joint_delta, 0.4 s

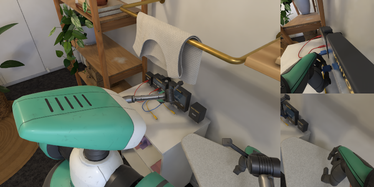R joints 100 102 -70 129 90 -68 33, 430 -342 204, 0 15 -99, 100 0 0, 15, tips 17 25 106, 17 68 108, 7 43 74, -10 40 66, -21 39 59. L joints 80 19 -71 67 24 -92 133, 708 153 34, 46 -13 -88, -18 -98 5, 5, tips 14 -35 105, 18 -64 108, 7 -45 63, -10 -44 55, -22 -42 51. Torso joints 184. Base. Camera -75 -316 868, 56 51 -65, 66 -75 -2

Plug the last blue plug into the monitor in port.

R498499498497500502498499t500500500i499500500m500500499r500500500l501500500 L510481508465508512483495t508475483i507530478m500500499r500500500l500500500 B500500500
